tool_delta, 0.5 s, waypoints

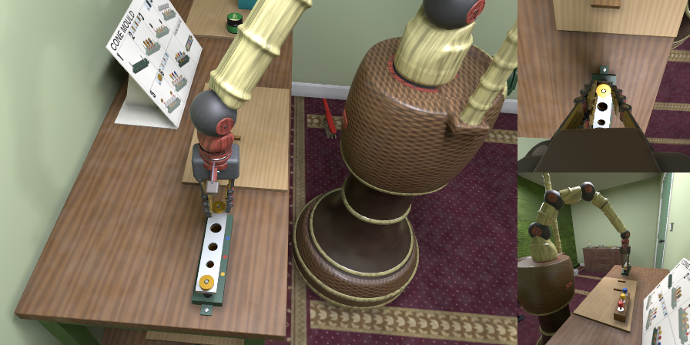R -57 745 519, 0 100 0, 100 0 3, 28. Base. Camera 835, 4 77 64, 100 -5 0

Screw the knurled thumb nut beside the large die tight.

R500499500500500589512 B500500500
